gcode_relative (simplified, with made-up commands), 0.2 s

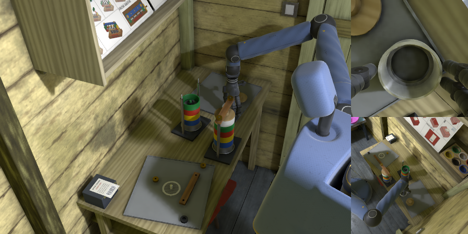R 740 -436 53, 1 0 -100, -89 47 -1, 104, tips 0 -64 177, 15 62 178, -15 62 178. Base. Camera -272 932 1432, 56 -52 -65, -71 -70 -5

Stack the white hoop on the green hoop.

G91 G1 X-0.1 Y-0.6 Z-5.4 A0.0 B0.1 C-0.5 S99.0
M100 (thumb) 0.0 5.2 0.0
M100 (index) 0.0 -4.4 0.3
M100 (middle) 0.0 -4.1 0.1
